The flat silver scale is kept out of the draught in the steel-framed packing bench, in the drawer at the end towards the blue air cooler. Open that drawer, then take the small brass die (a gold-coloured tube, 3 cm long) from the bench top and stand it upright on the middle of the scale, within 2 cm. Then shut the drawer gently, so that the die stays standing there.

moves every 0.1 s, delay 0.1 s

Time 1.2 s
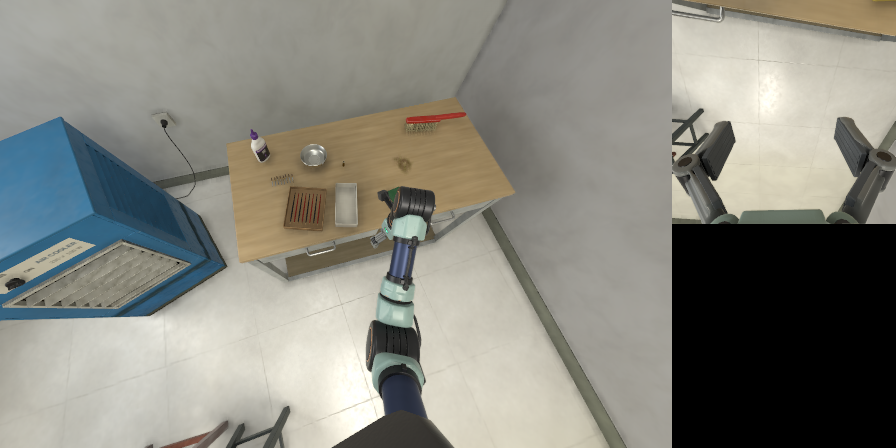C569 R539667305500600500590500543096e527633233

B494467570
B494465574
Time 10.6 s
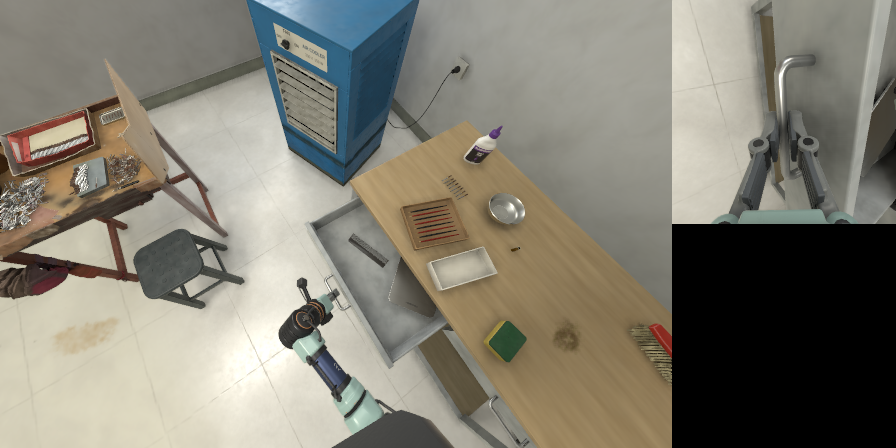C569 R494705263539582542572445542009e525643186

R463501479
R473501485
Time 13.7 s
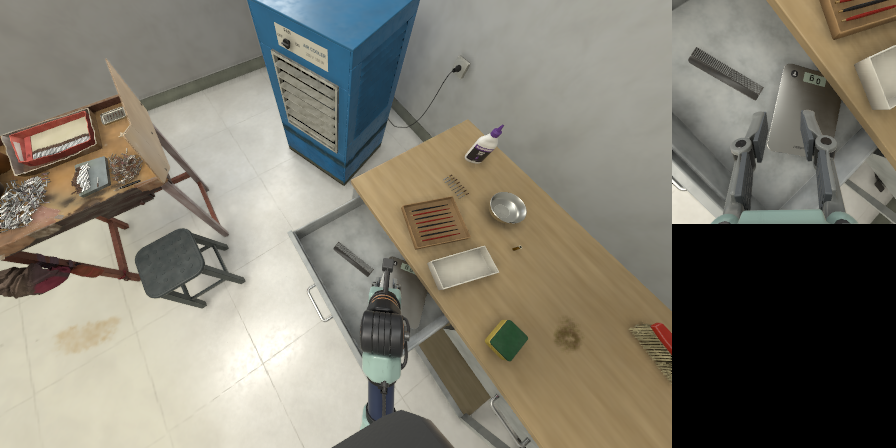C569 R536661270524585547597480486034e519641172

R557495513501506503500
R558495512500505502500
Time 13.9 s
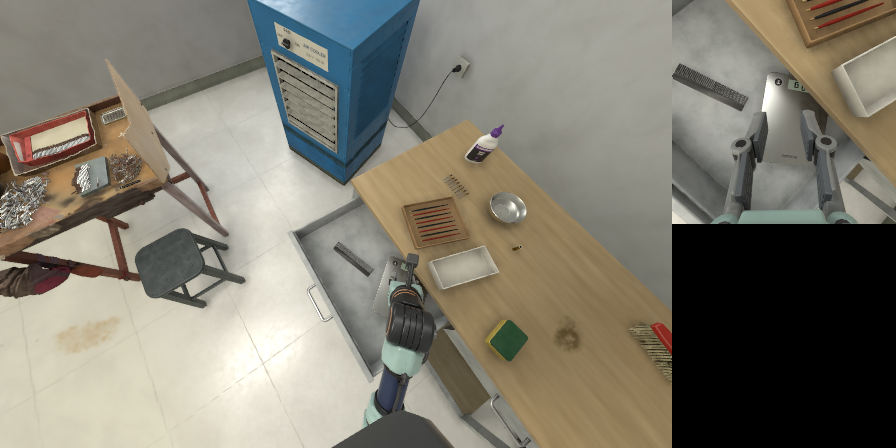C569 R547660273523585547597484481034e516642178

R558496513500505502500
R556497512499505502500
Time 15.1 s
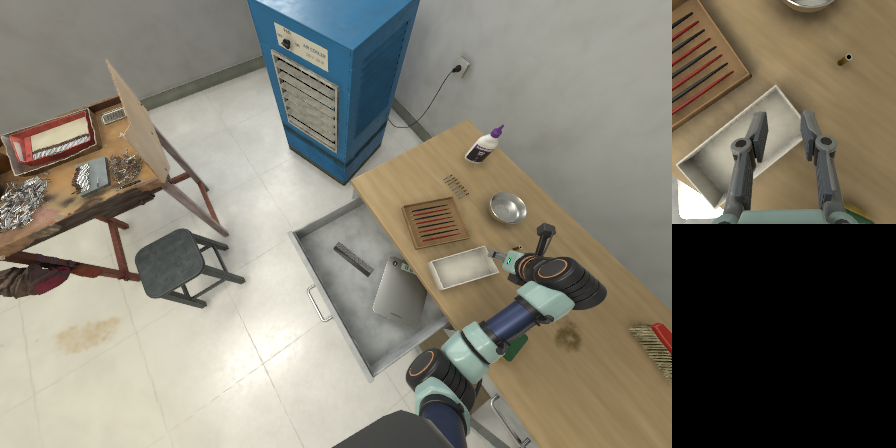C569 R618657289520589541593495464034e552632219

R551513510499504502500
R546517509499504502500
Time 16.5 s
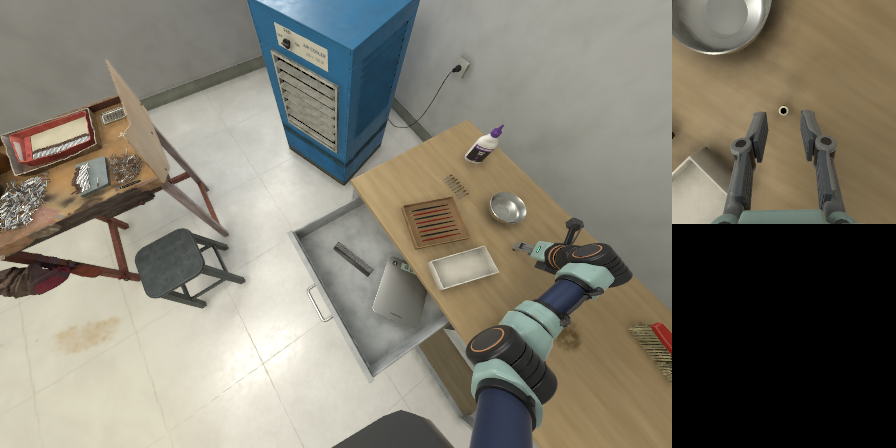C569 R646671298518590539591500458034e573613231

R503513506
R502510505
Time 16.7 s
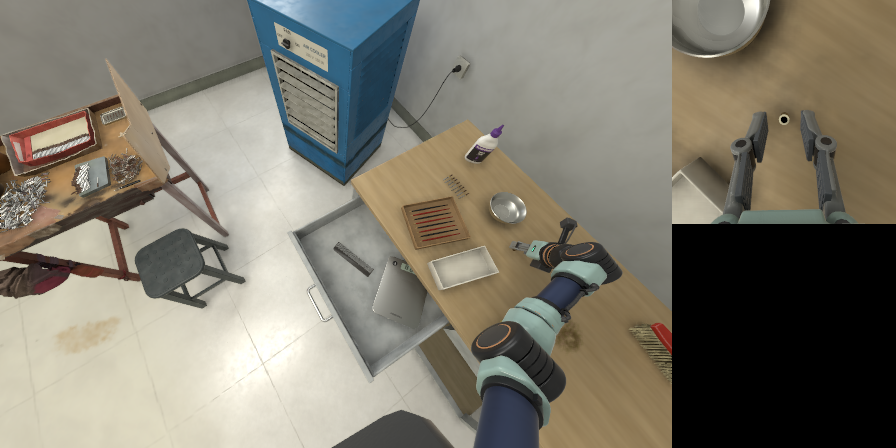C569 R647675299518590539591500458034e575611232

R501506503
hold
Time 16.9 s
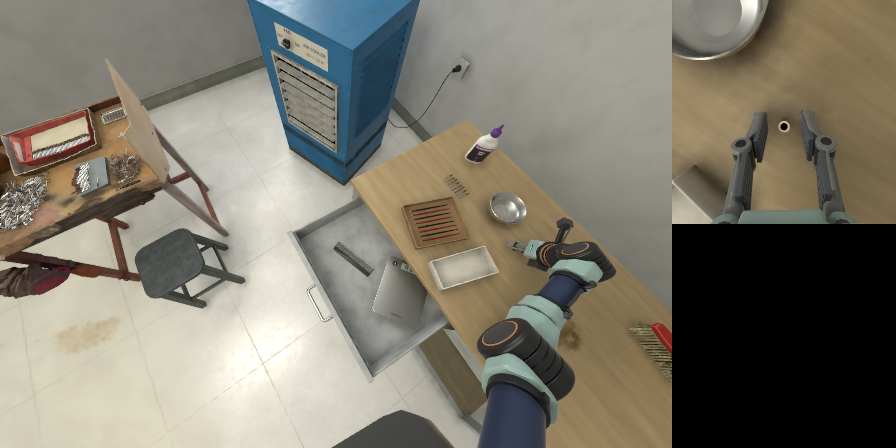C569 R647677300518590539591500458034e576608234

R500501499
R500501499500501500466
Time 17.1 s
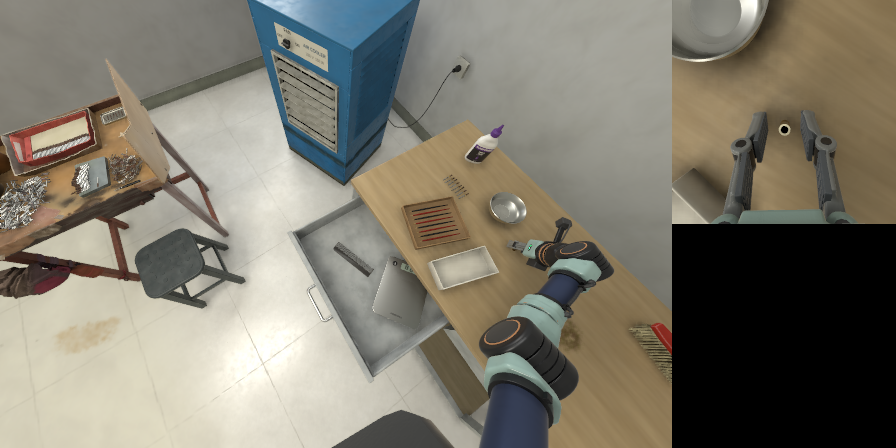C569 R647678301518590539591500458034e577608234

hold
R500500500500500500500
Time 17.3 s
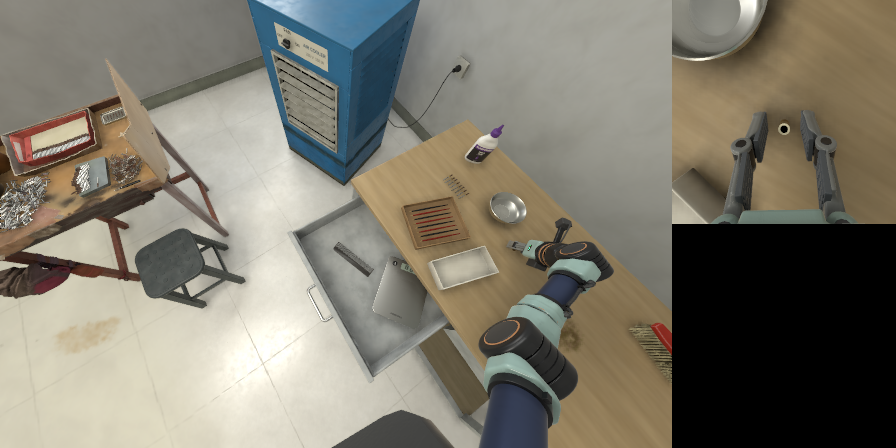C569 R647678300518590539590500457032e576608234

hold
hold
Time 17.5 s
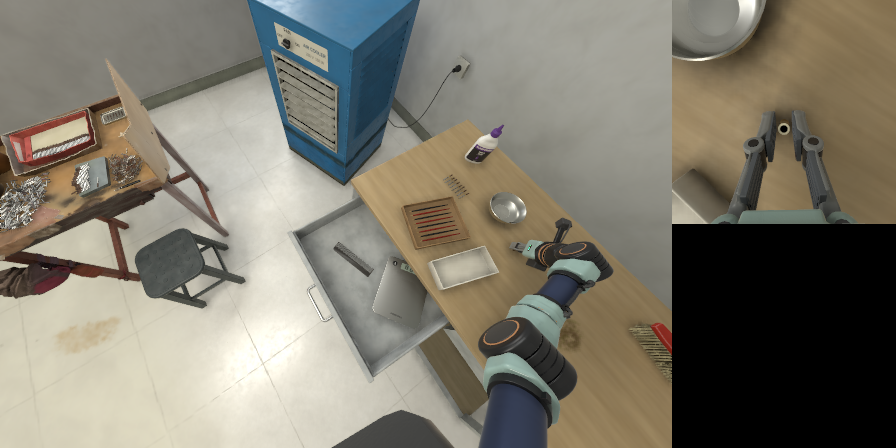C569 R647678300519590539590500457011e576608234

hold
hold
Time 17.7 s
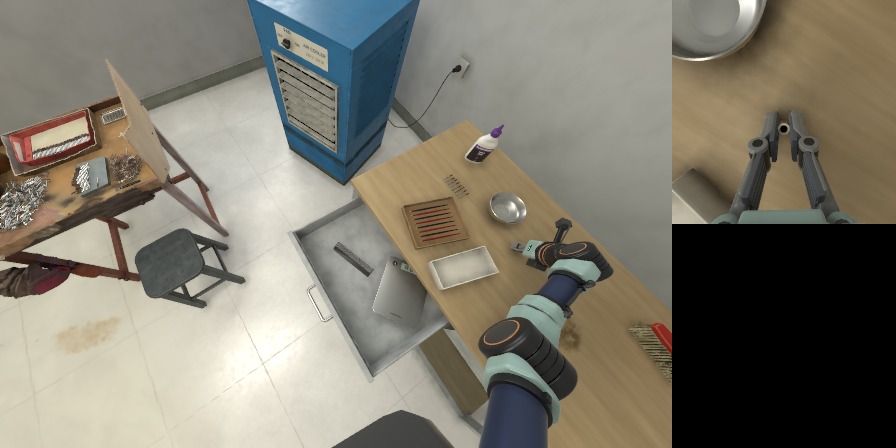C569 R647678300518590539590500457010e576608234

hold
R500492500
R500483500
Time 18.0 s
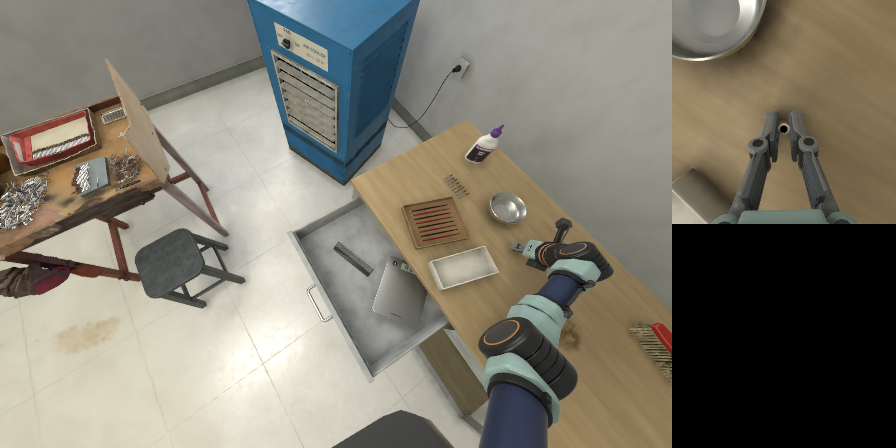C569 R647678300518590539590500457010e576608234

R497470500
R493460498
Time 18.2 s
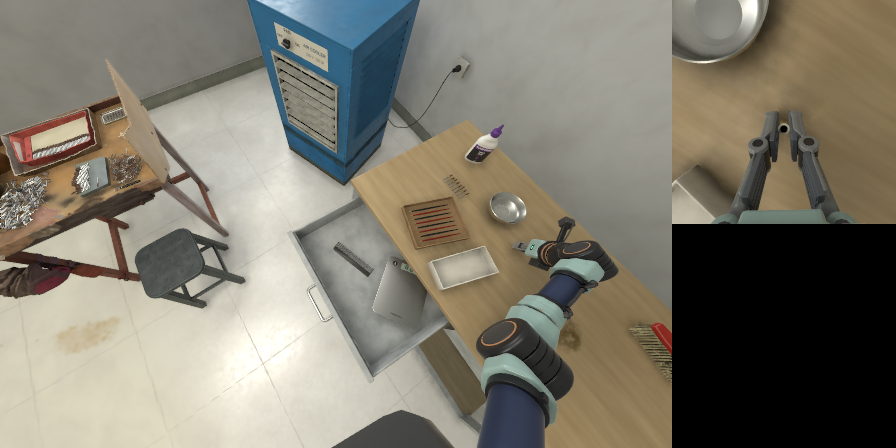C569 R647675300519590539590500457010e576609233

R480459493500501501500
R468465488
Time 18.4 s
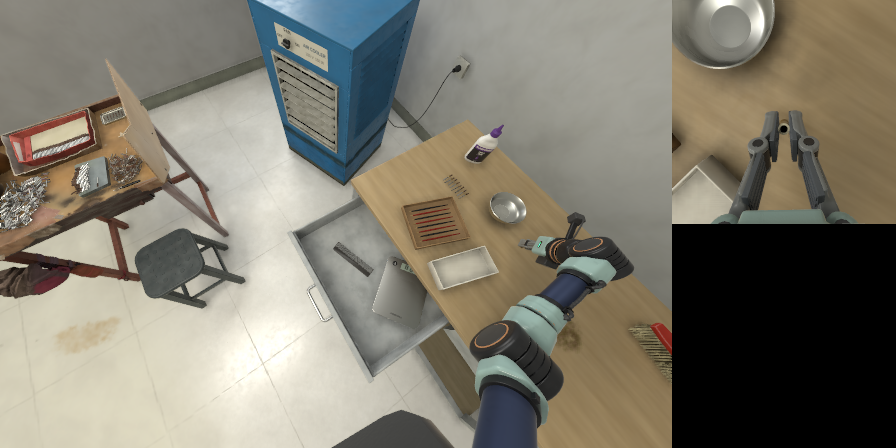C569 R646666300519590539590499457010e573612232

R456480484500501501500
R449493482
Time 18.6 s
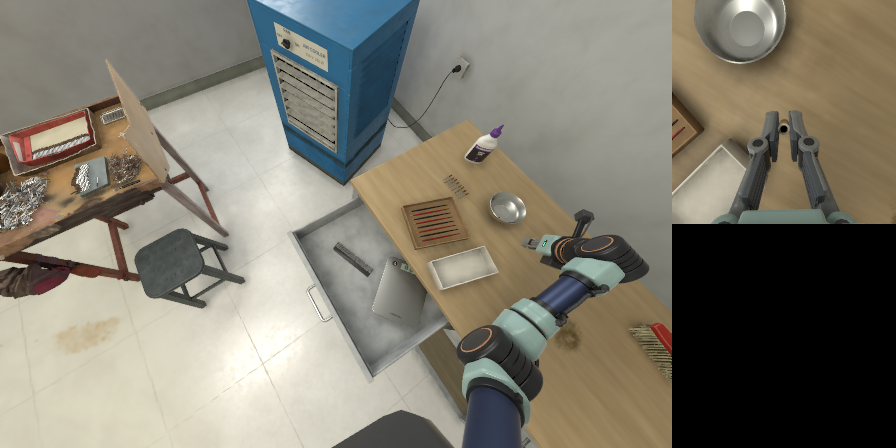C569 R640658298519590539590500456010e568618229

R445502480500501501500
R446504480
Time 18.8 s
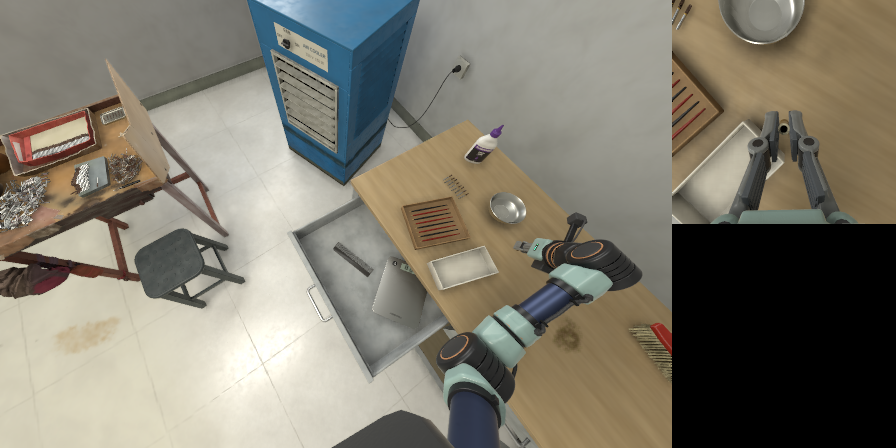C569 R629656294520590539590500456010e561626225

R446505480
R446505481499501501500
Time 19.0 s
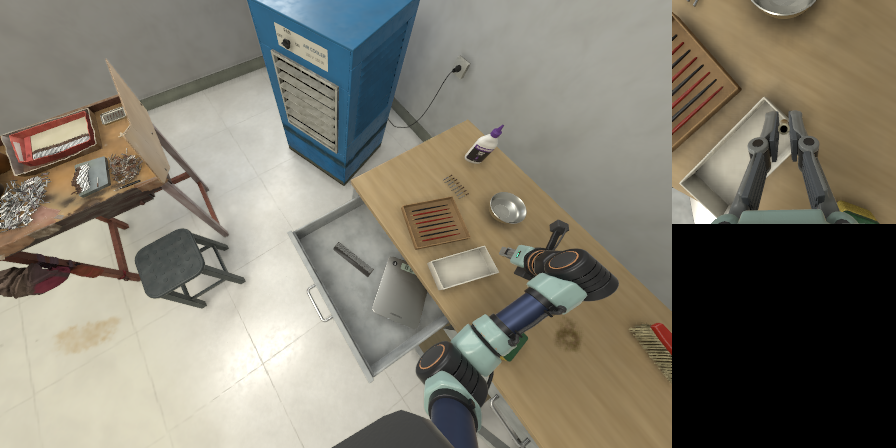C569 R618657289520590539589500455010e552632220

R447505481
R447505481
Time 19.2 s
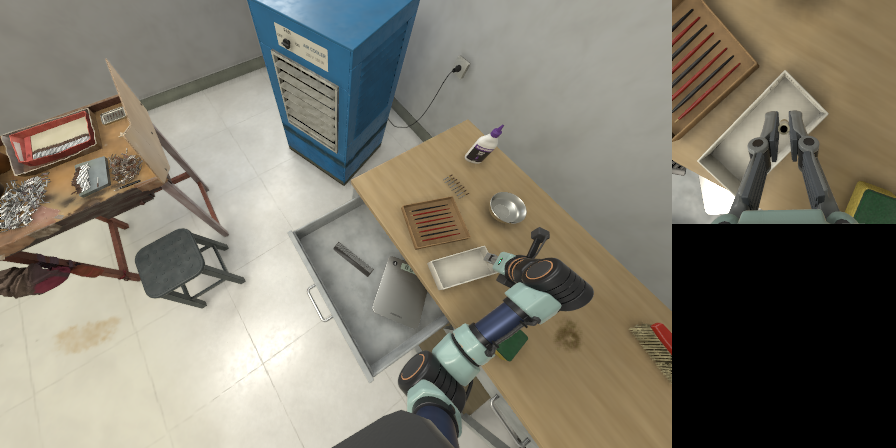C569 R606657285520590538589500454010e544637215

R447505480500501501500
R446505480
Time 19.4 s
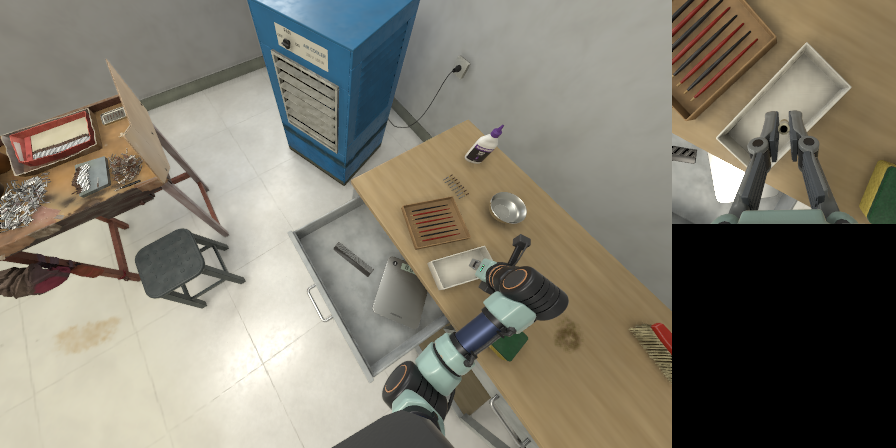C569 R595658281520590538589499454010e536640209

R445505480
R447505481
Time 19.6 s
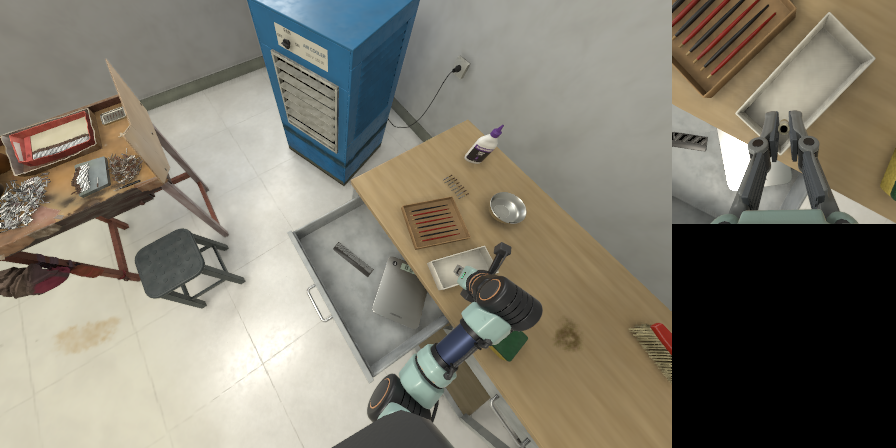C569 R584659276521590538588500453010e528642202

R447508480500501500500
R448515481
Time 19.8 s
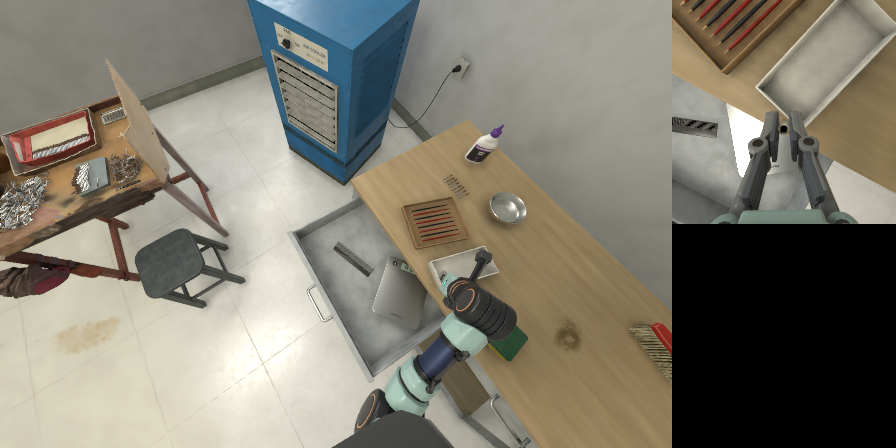C569 R573660272521590538588500453010e521643194

R456527485500501501500
R467539490500501501500
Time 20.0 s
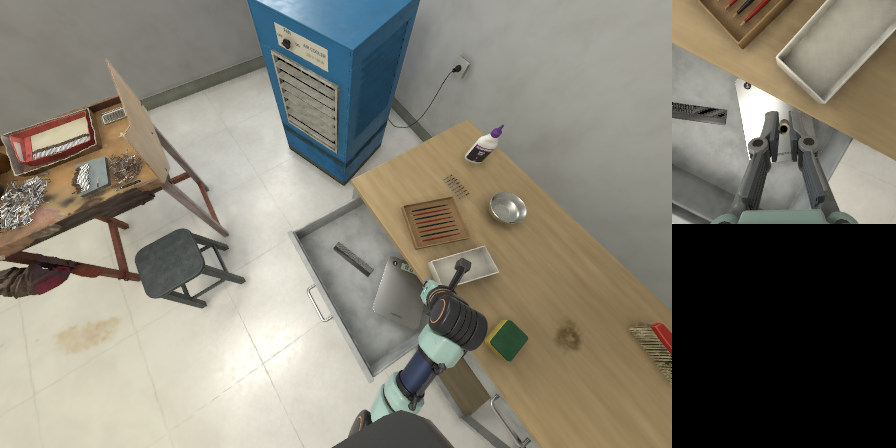C569 R562663268522590538587499452010e516643185

R484549497500501501500
R500553503
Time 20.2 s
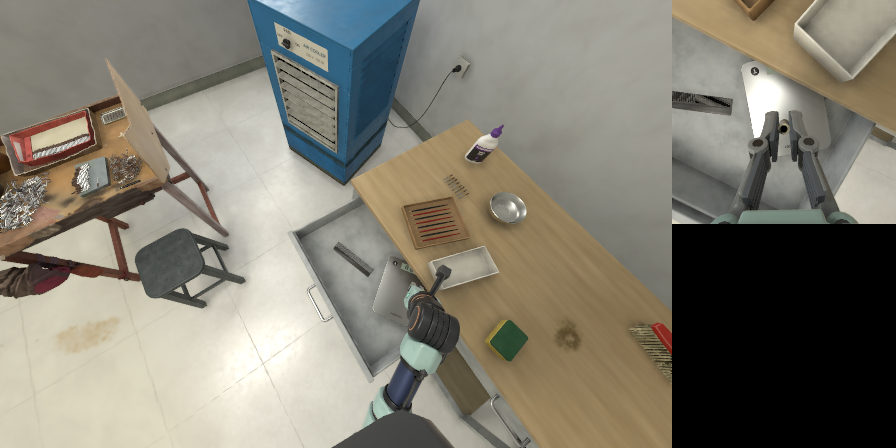C569 R554671266522590537587499451010e513641177

R510554507501501500500
R512550506
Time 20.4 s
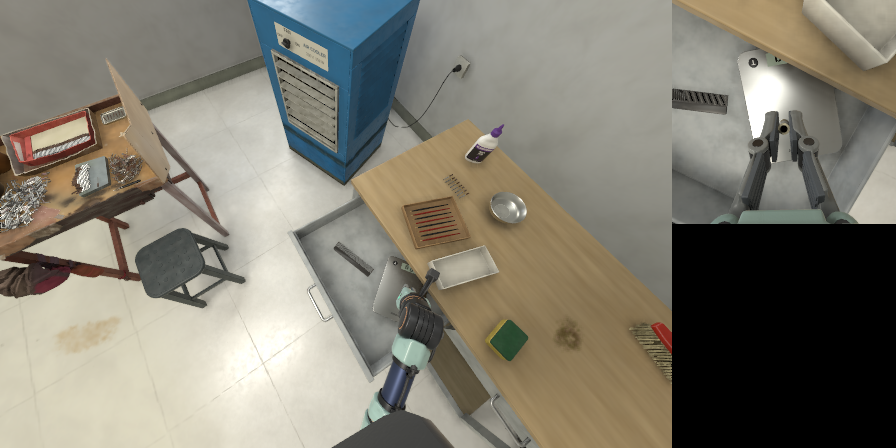C569 R554682266521591537587500450010e513641175

R509542504500501500500
R506532504
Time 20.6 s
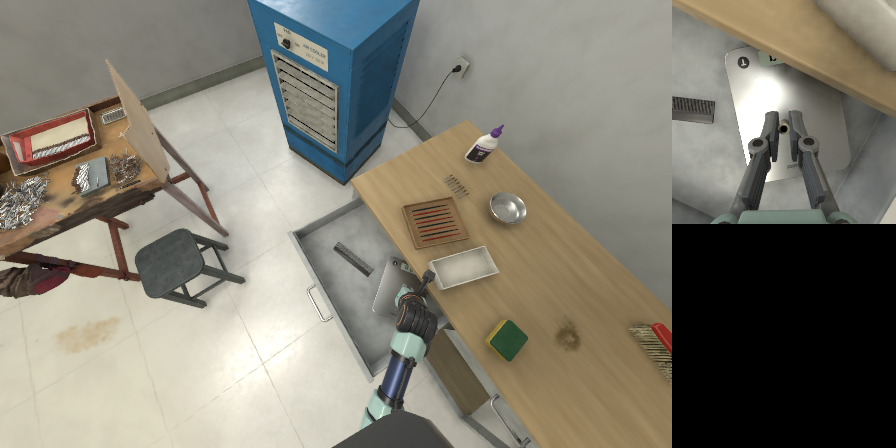C569 R556693267522590537586500450010e513641176

R504524503
R503519501
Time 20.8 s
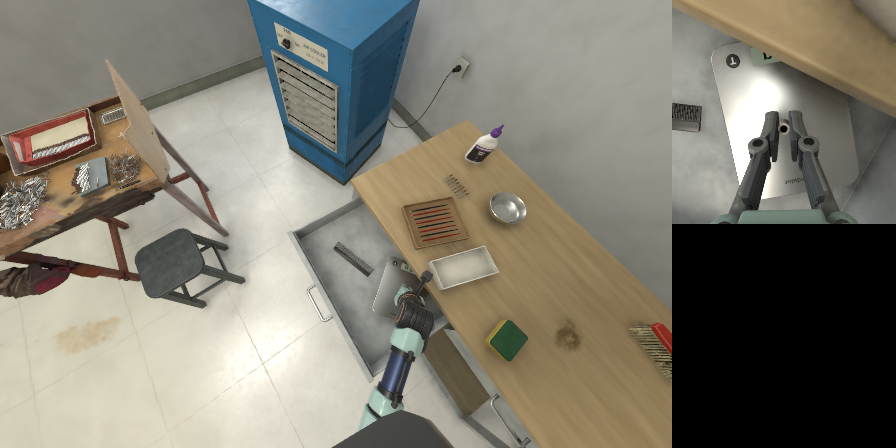C569 R558700268522590537586500449010e513642178

R502510500
hold
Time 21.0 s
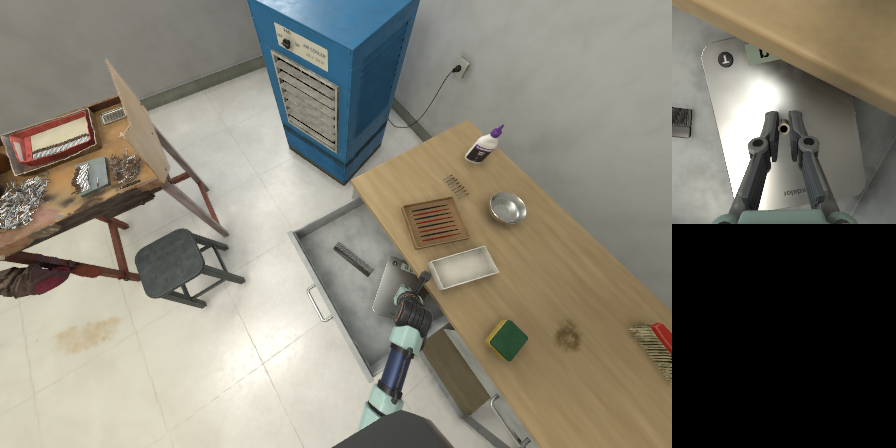C569 R558704269522590537586500449010e513642178

R500500500
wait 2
R500502500
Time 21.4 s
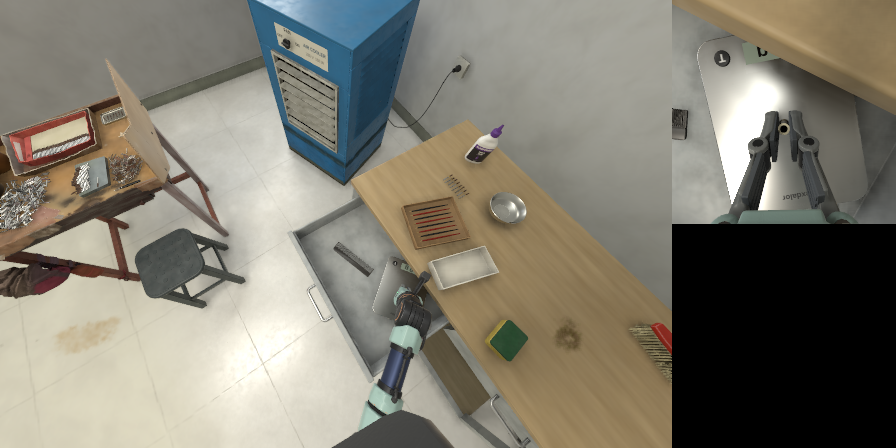C569 R558705269522590537586500449010e513642179

R500504500
R500505500
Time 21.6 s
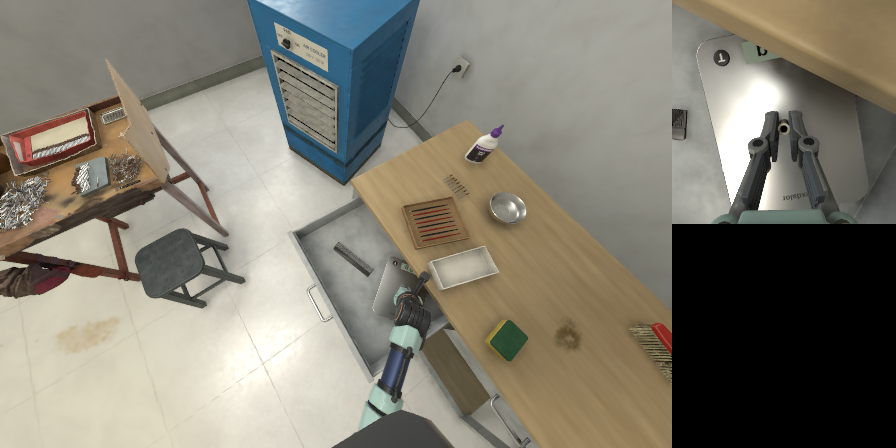C569 R558706269522590537586500449010e513642179

R500505500
R500505500
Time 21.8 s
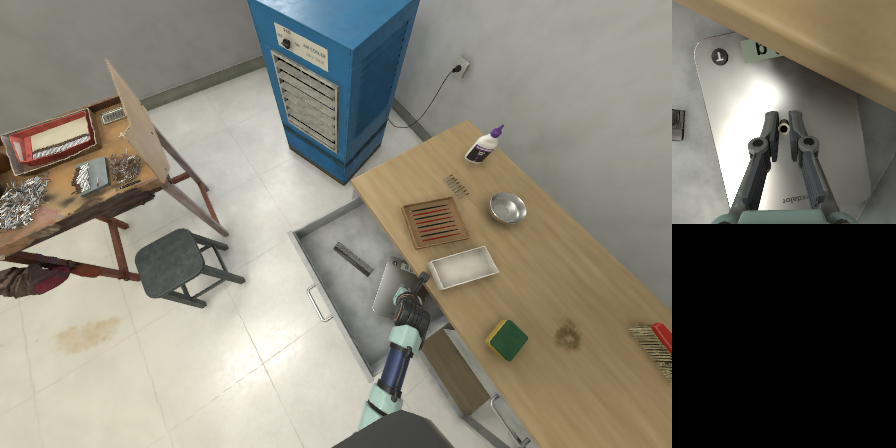C569 R558707269522590537586500449010e514642179

R500500500
hold
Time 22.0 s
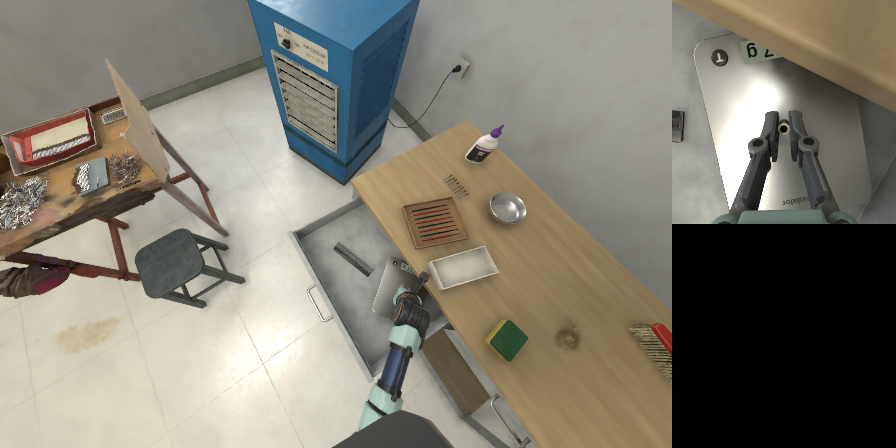C569 R558707269522590537586500449010e514642179

hold
R500500500
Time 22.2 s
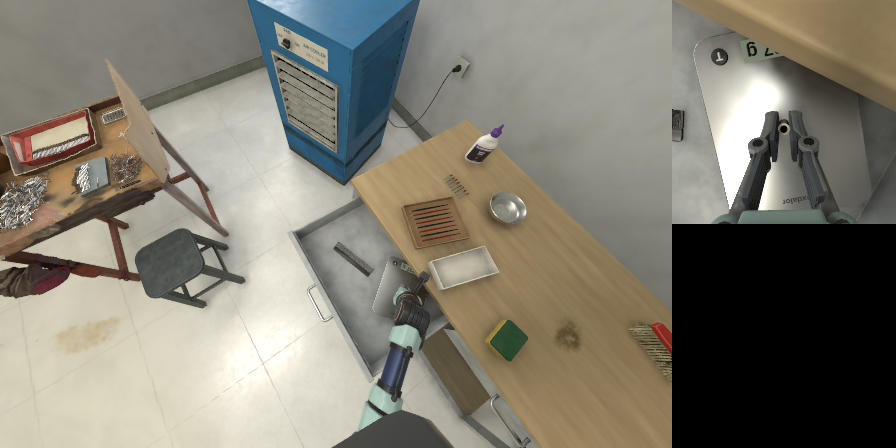C569 R558707269522590537586500449010e514642179

hold
hold
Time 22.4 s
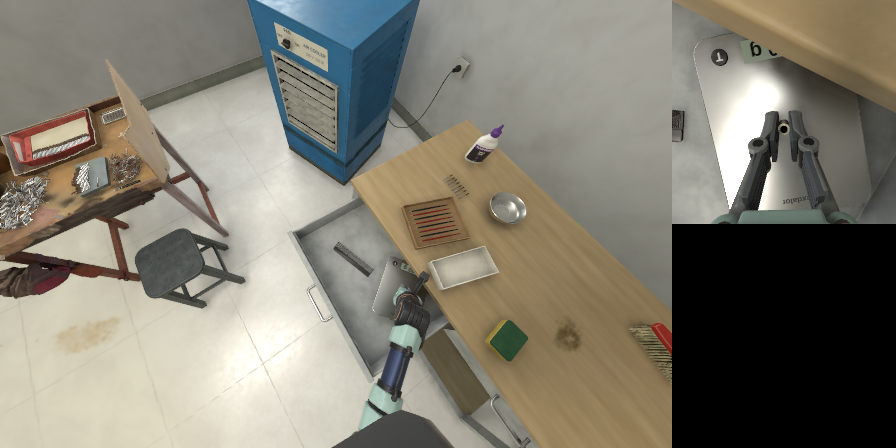C569 R558707269522590537586500449010e514642179

R500500500500500500524
hold
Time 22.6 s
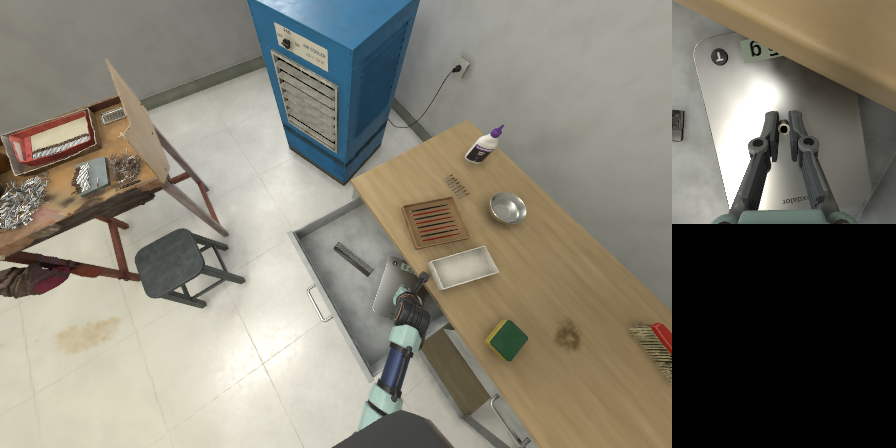C569 R558707269522590537586500449010e514642179

hold
hold
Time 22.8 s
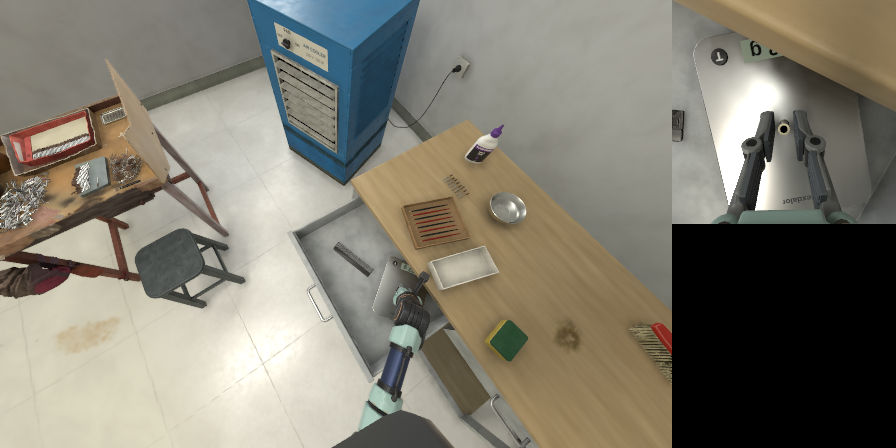C569 R558707269522590537586500449025e514642179

hold
hold
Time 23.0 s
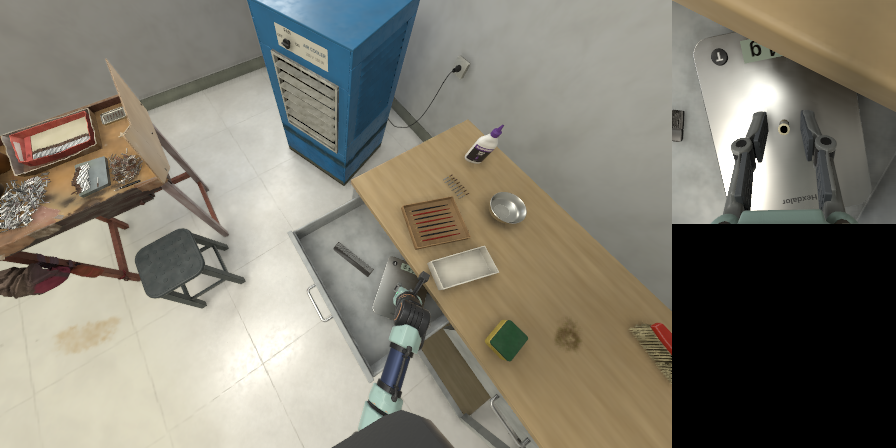C569 R558707269522590537586500449034e514642179

hold
hold
R498493497
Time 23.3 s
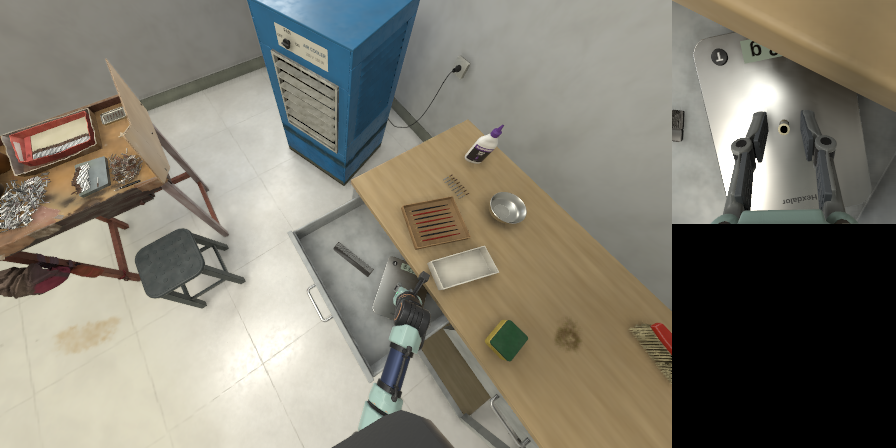C569 R558707269522590537586500449034e514642179

R496486494
R491477491499498499500
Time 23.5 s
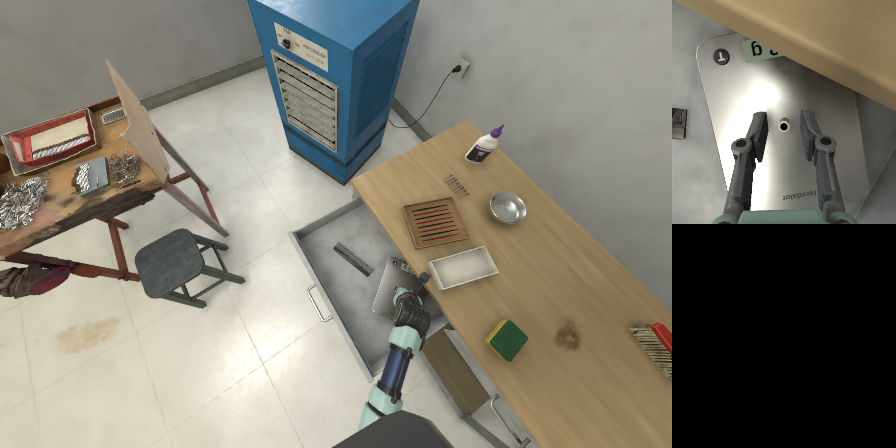C569 R558705268522590537586500449034e513642178

R485470489499495497500
R478463487498491495500
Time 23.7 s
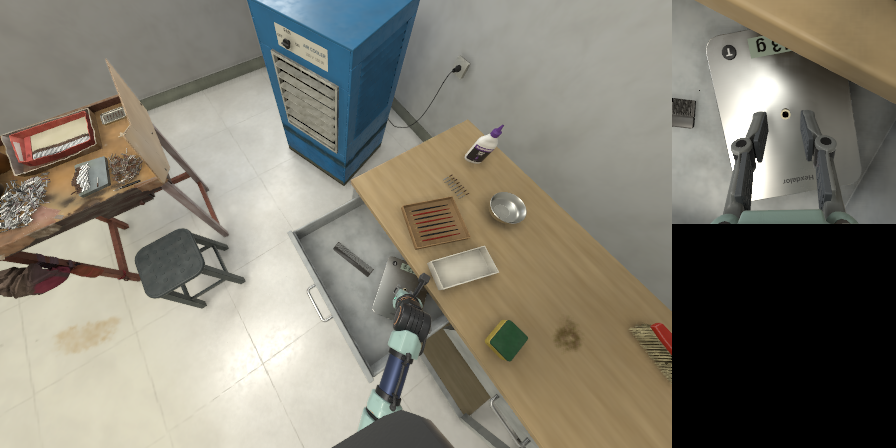C569 R556699266522590537587498451034e512641176

R471461486496487493491
R463463488495485491500
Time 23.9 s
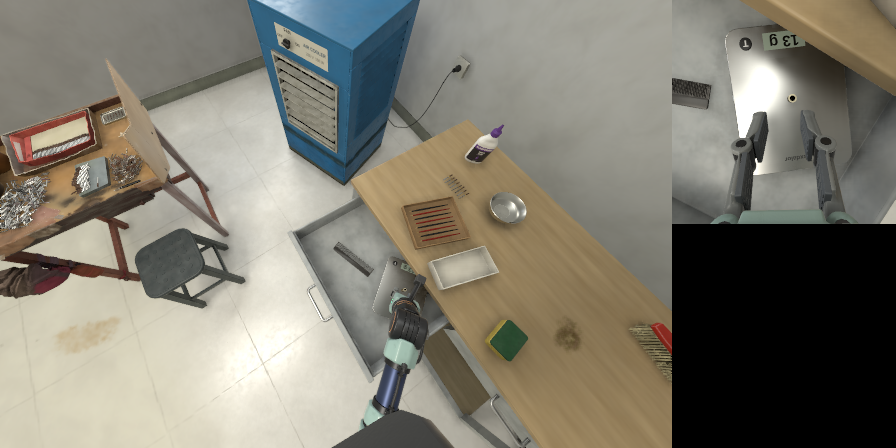C569 R551691263524590537590494458034e512640171

R456471489495485491500
R451480491495485491500
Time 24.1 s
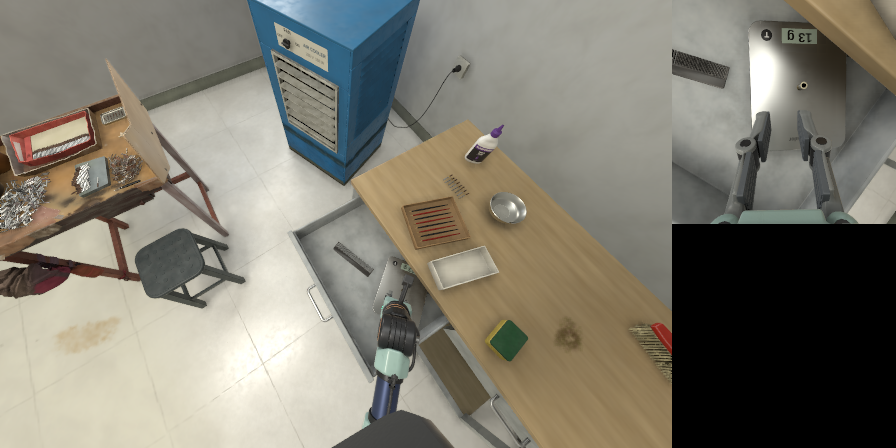C569 R542683260526589536594486468025e514639165

R447488493495485491500
R446494495496485492500
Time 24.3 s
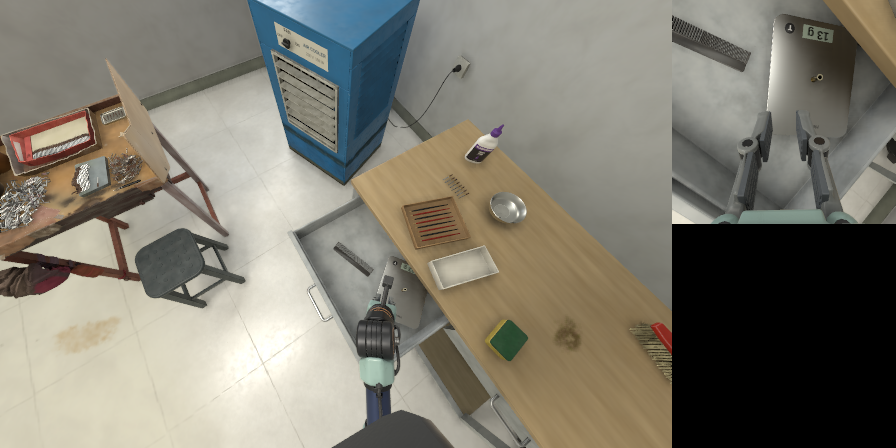C569 R532680258528589536595478479025e521638162

R444496495496485493500
R444497494495486493500
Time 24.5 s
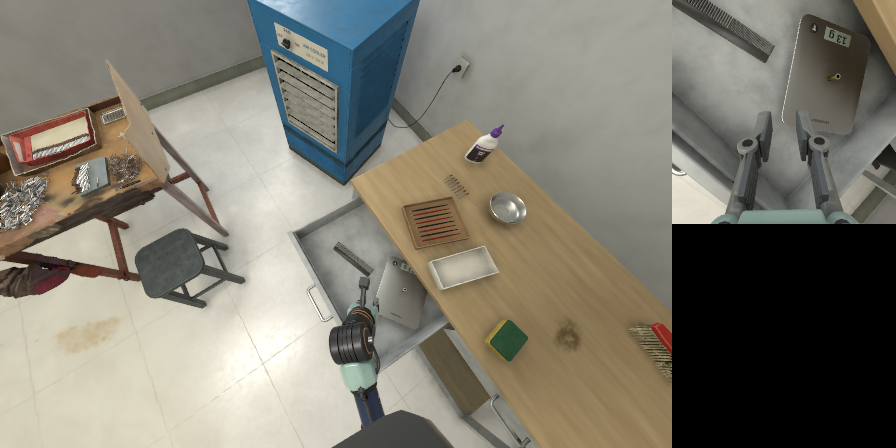C569 R520678257530588537595472490025e529638164

R443496495495485492500
R444497495495485493500
